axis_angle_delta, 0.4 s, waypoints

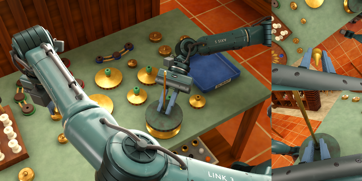R 440 -32 87, -6 86 -50, 100 7 0, 17. L 592 224 295, -1 0 -100, -99 -11 1, 27. Base. Camera 195 504 891, 35 -54 -77, -87 -49 -5

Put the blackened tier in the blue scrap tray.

right position: -0.1 0.0 1.8; gripper: 0.0
left position: 0.0 0.0 0.0; gripper: 0.0
base: 0.0 0.0 0.0
